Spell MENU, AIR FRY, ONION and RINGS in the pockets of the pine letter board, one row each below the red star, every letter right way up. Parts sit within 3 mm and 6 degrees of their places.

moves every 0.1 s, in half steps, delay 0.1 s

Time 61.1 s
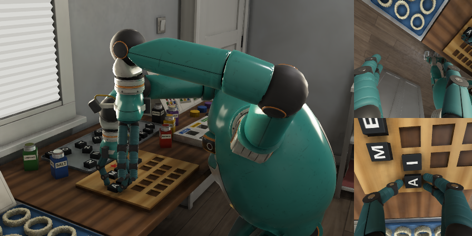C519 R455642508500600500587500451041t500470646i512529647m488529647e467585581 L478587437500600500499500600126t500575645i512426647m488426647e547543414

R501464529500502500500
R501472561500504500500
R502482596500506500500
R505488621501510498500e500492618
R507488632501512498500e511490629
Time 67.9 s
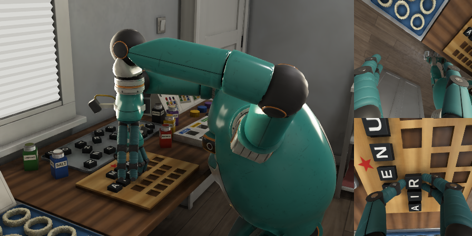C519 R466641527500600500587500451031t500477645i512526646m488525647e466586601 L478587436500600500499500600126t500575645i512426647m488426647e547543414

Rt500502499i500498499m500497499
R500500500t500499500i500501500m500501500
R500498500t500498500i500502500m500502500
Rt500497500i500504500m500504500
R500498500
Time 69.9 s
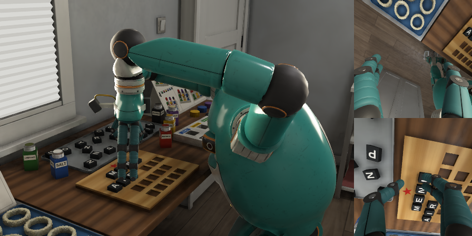C519 R459631566500600499596500474036t500473645i512526647m488526647e475580635 L478587437499600500499500600126t500575645i512426647m488426647e547543414

R474508634500474500500
R476510628500476500500
R479514617502480501500
R485520585502486501500
R490526552
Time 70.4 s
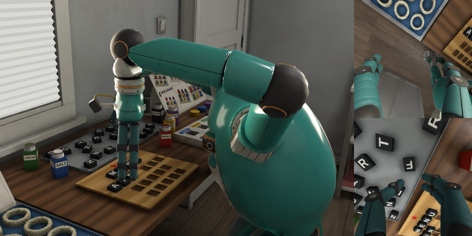C519 R453634600500600499600500495035t500473646i512526647m488526647e495580659 L478587437500600500499500600126t500575645i512426647m488426647e547543414

R496528522e512502509
R498524506e500502500
R500512500e500498500
R500504500e497500497
hold
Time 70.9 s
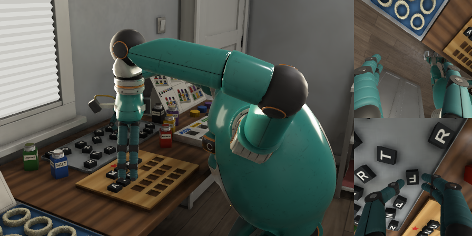C519 R452639604500600500600500496035t500473646i512526647m488526647e499581662 L478587436500600500499500600126t500575645i512426647m488426647e547544414

R500502500500498500500
hold
R500500500500500500500
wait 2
R500514500
R499526502t500502499
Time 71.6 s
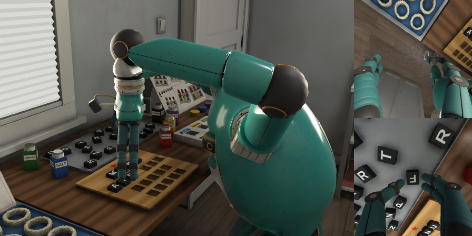C519 R452639604500600500600500497035t500473646i512526647m488526647e499581662 L478587437500600500499500600126t500575645i512426647m488426647e547543414

R499528502t500505498i500497499m500497499
R500524500t500504500i500497500m500497500
R500514500t500504500i500495500m500496500
Rt500503501m500496501
R500500500t500500501i500496500m500496500
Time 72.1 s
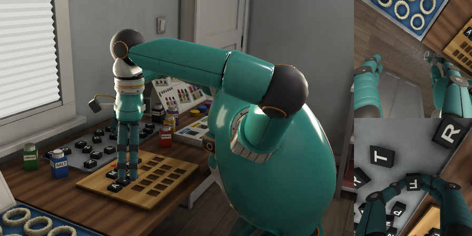C519 R452645605500600500600500497029t500477645i512524646m488523646e499583662 L478587437500600500499500600126t500575645i512426647m488426647e547543414

Rt500503499i500499499m500499499
Rt500507497i500496498m500496498
Rt500512496i500494498m500494498
Rt500511496i500492498m500493498
R500498500m500492498
R500486500i500491498
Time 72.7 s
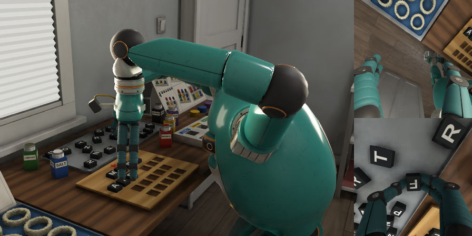C519 R452645605500600500600500497025t500479645i512522646m488522646e499583662 L478587437500600500499500600126t500575645i512426647m488426647e547543414

R500470500
R503458493500504500500
R507454483500512500500
R518466460500530500500
R528478436501550498500
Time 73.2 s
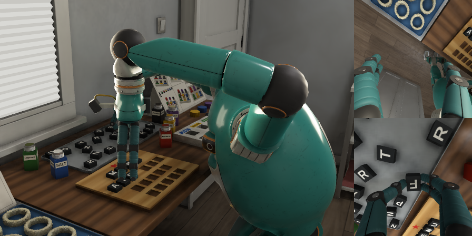C519 R453637603500600500600500493025t500479645i512522646m488522646e498580661 L478587437500600500499500600126t500575645i512426647m488426647e547543414

R533484423501566498500e458496464
R534486421500574500500e459492462
R532488425500578500500e460492460
R532492427498582499500
R530494430498582499500
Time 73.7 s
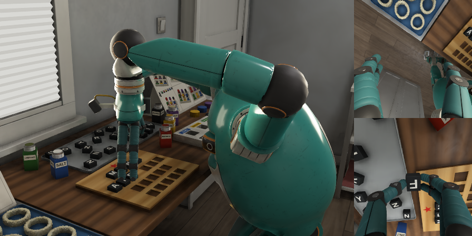C519 R460633586500600500583501444025t500479645i512522646m488522646e488579652 L478587436500600500499500600126t500575645i512426647m488426647e547543414

R529496432499580497500
R530496430499582497500
R530498430500580500500
R532500425500582500500e463488436
R533500423498580499500e466486428
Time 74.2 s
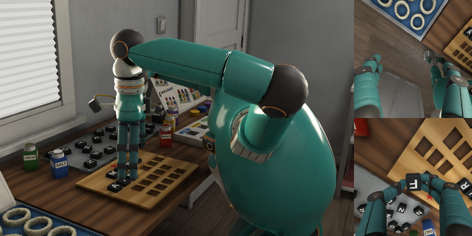C519 R469632565500600500514500401025t500479645i512522646m488522646e477579638 L478587437500600499499501600126t500575645i512426647m488426647e547543414

R534502421498574499500e468492425
R534508427500564500500e471496426
R524518445500546500500e480504442
R515526467498526499500e489512468
R508528486498510499500
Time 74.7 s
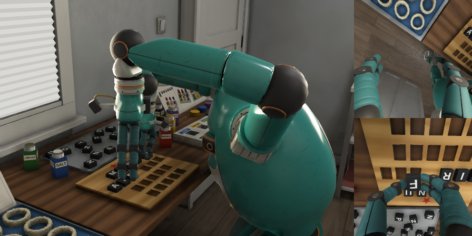C519 R477633546500600501457501410025t500479645i512522646m488522646e469577619 L478587436500600500499500600126t500575645i512426647m488426647e547543414

R501524496
R500512500
hold
R500500500
hold
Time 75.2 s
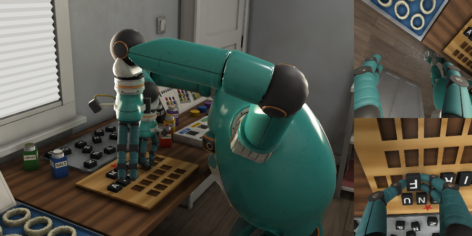C519 R478639543500600500450500413025t500479645i512522646m488522646e469579617 L478587437500600500499500600126t500575645i512426647m488426647e547543414

hold
R494508504
R490516509
R491518507
R494518504
R497514501
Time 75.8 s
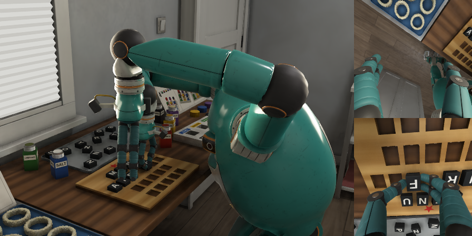C519 R476642545500600500450500413025t500479645i512522646m488522646e469581618 L478587437500600500499500600126t500575645i512426647m488426647e547543414

R500508500t500507498i500494498m500494498
Rt500502499i500498499m500498499
R500500500t500499500i500501500m500501500
R500498500t500498500i500502500m500502500
Rt500497500i500503500m500503500
Ri500503500m500503500
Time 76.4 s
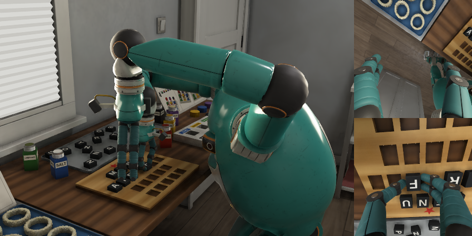C519 R476643545500600500450500413029t500477645i512524646m488524646e469582618 L478587437500600500499500600126t500575645i512426647m488426647e547543414

Rt500497500i500502500m500502500
hold
Rt500498500
R500496500
R500486500
R499474502t500496500i500503500m500503500
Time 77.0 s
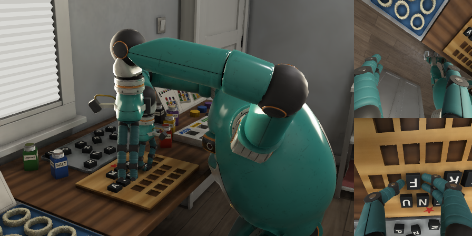C519 R476642545500600500450500413035t500474645i512526646m488526646e469582618 L478587437500600500499500600126t500575645i512426647m488426647e547543414

R495464507500498500500
R485462516500494500500
R465470540500486500500
R445480566500478500500
R429486586500468500500
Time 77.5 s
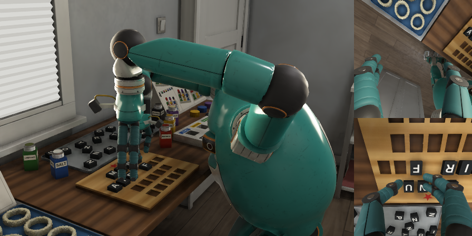C519 R471633551500600500457500410041t500470645i512529646m488529646e471578623 L478587436500600500499500600126t500575645i512426647m488426647e547543414

R421490595500458500500e539494576
R417492598500454500500
R417494600502450501500
R415498599501448503500
R416502598501450503500
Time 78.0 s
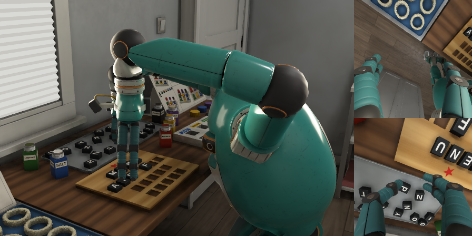C519 R449631577500600500497500400042t500470645i512529646m488529646e481578643 L478587437500600500499500600126t500575645i512426647m488426647e547543414

R417506598502452501500
R417508598502454501500
R425512591502460501500
R434514579501468503500e501504503
R455522553501480503500e498504499
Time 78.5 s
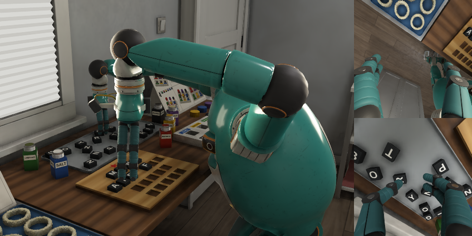C519 R428633603501600500536499407042t500470645i512529646m488529646e485581649 L478587437500600500499500600126t500575645i512426647m488426647e547543414

R473528530501490503500
R488528513
R497520503500498500500
R501512498
hold
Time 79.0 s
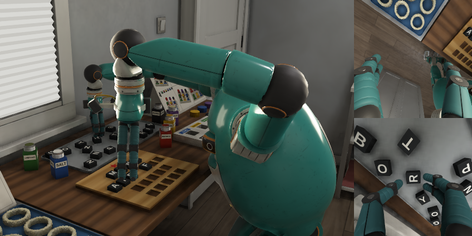C519 R423639609500600500543499410042t500470645i512529646m488529646e485583649 L478587437500600500499500600126t500575645i512426647m488426647e547543414

hold
R500500500
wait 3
R500512500
R501524503t500503500i500498500m500498500
R502528501
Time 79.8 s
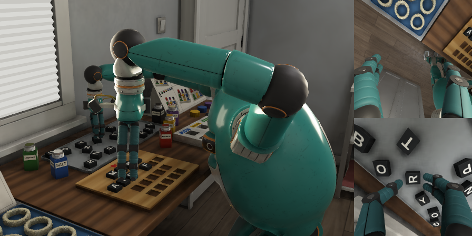C519 R423640609500600500543500410042t500470645i512529646m488529646e485583649 L478587437500600500499500600126t500575645i512426647m488426647e547543414

R500524500i500497500m500497500
R500514500t500504500i500495500m500495500
R500504500t500504500
Rt500504500i500495500m500496500
Rt500501500i500499500m500499500
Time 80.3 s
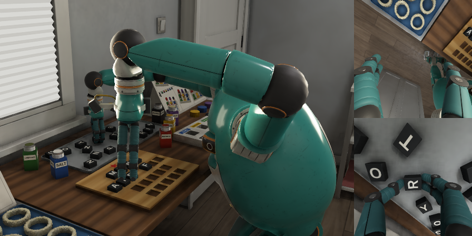C519 R423645609500600500543500410034t500474645i512525647m488525646e485586649 L478587437500600500499500600126t500575645i512426647m488426647e547543414

Rt500506498i500496499m500496499
Rt500510497i500493498m500493498
Rt500511497i500492498m500492498
R500498500t500511497i500491498m500491498
R500486500
R500472500
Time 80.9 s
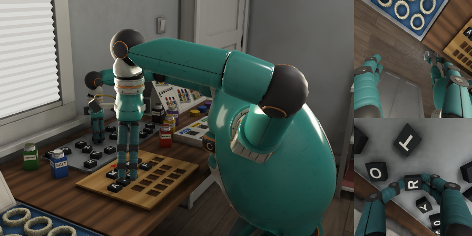C519 R423645609500600500543500410031t500475645i512524647m488524646e485586649 L478587437500600500499500600126t500575645i512426647m488426647e547543414

R503460497
R513456490500498500500
R532464470500492500500
R555476449500486500500
R577480432500480500500e510480508
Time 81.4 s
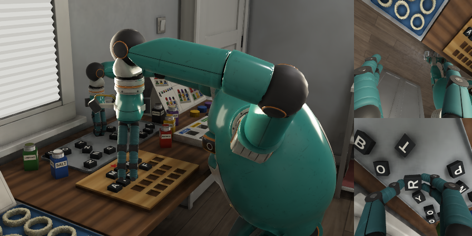C519 R426636606500600500545500411031t500475645i512524647m488524647e486582650 L478587437500600500499500600126t500575645i512426647m488426647e547543414

R590482420500476500500
R594486415500472500500
R595490413499468497500
R598492412499466497500
R597496414501466498500
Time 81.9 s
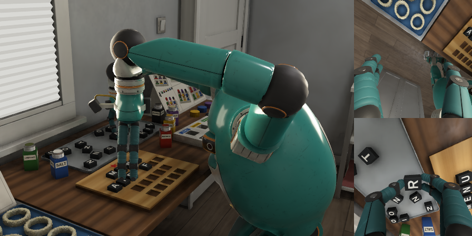C519 R447632587499600500563501422031t500475645i512524647m488524647e486579650 L478587437500600500499500600126t500575645i512426647m488426647e547543414

R598500412501468498500e465494454
R596502411499470497500
R587506423498476499500
R573510437498482499500
R550520455499488497500
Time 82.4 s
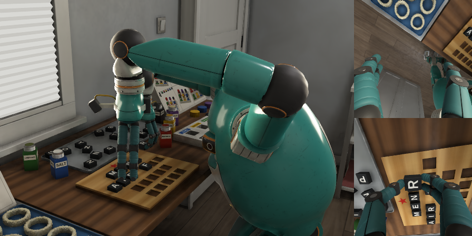C519 R475632562499600501584501445031t500475645i512524647m488524647e476578636 L478587436500600500499500600126t500575645i512426647m488426647e547543414

R525530476
R510528491
R503520499
R500512500
hold
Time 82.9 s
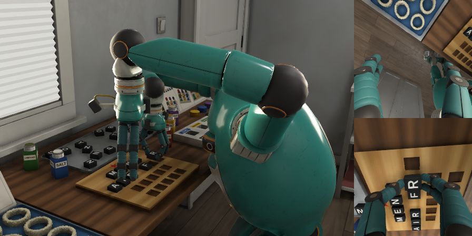C519 R482638556500600500587500450031t500475645i512524647m488524647e473582629 L478587437500600500499500600126t500575645i512426647m488426647e547543414

hold
hold
hold
R497510497499498502500
R495518491
R495520491
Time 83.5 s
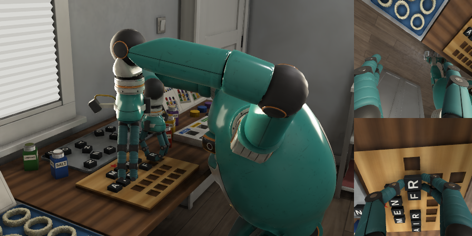C519 R482639555500600500587500450031t500475645i512524647m488524647e473583629 L478587437500600500499500600126t500575645i512426647m488426647e547543414

R496516494
R499510497
R500506500t500508498i500493498m500494498
R500502500t500503499i500498499m500498499
Rt500499500i500501500m500501500
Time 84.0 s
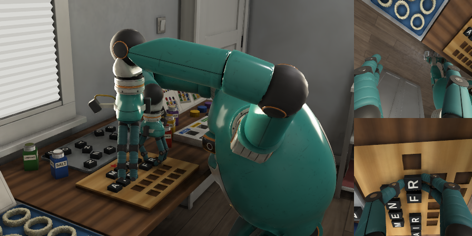C519 R481643554500600500587500451031t500475645i512524647m488524647e472585628 L478587437500600500499500600126t500575645i512426647m488426647e547543414

R500500500t500498500i500503500m500502500
R500498500t500497500i500504500m500503500
Rt500497500i500504500m500503500
Rt500498500m500503500
hold
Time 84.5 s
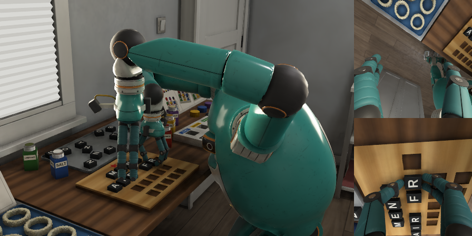C519 R481643554500600500587500451038t500472645i512527646m488527647e472585628 L478587437500600500499500600126t500575645i512426647m488426647e547543414

hold
R500484500t500499500
R497470501
R491462505500504500500
R478464513501510498500
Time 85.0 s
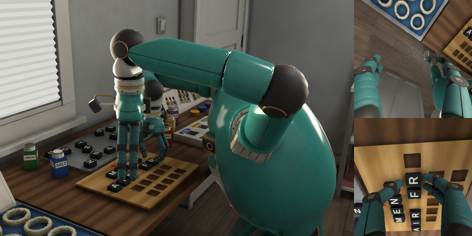C519 R481639554499600500587500450041t500470645i512529646m488529647e472583628 L478587437500600500499500600126t500575645i512426647m488426647e547543414

R449472529501524498500
R424482545500540500500e523484544
R402486557500558500500e526486547
R391488562500572500500e523492539
R393492563500578500500e517494526
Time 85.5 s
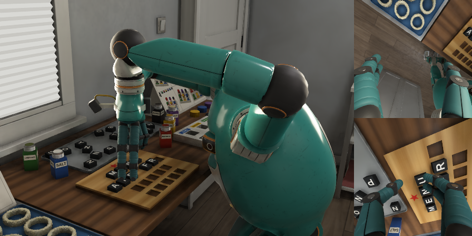C519 R465632563500600500568500427041t500470645i512529646m488529647e477579637 L478587437500600500499500600126t500575645i512426647m488426647e547543414

R396496560502578501500
R396498560502578501500
R399504559502578501500
R394506561501578503500
R393508563501576503500
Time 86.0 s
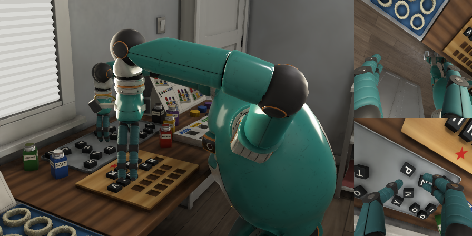C519 R434631581501600500494500400041t500470645i512529646m488529647e479579640 L478587437500600500499500600126t500575645i512426647m488426647e547543414

R396510560501566503500e484506474
R406514553501554503500e481504467
R434522536499534502500e483508472
R461528521501518503500
R482528508502508501500
